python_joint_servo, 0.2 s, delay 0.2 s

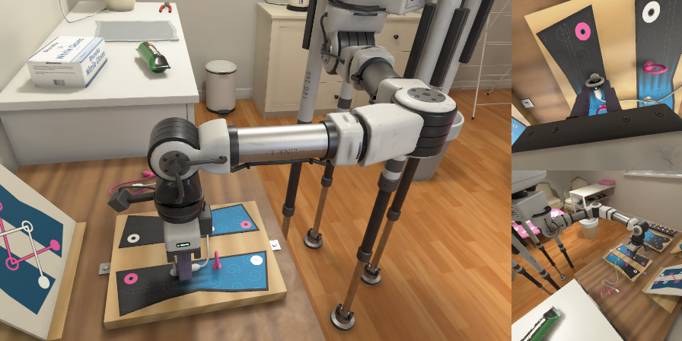R joints -51 90 92 91 90 88 -4, 795 53 39, 1 0 -100, -59 -81 0, 24. Torso joints 591. Base. Camera 1027 369 505, -64 -50 -58, -65 76 6
arm.servo_j([-0.885, 1.578, 1.601, 1.581, 1.568, 1.536, -0.064])
arm.gripper.move(0.024)
torso.move(0.591)
base.move(0.000, 0.000, 0.000)

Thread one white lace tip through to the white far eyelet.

arm.servo_j([-0.920, 1.581, 1.601, 1.622, 1.567, 1.536, -0.083])
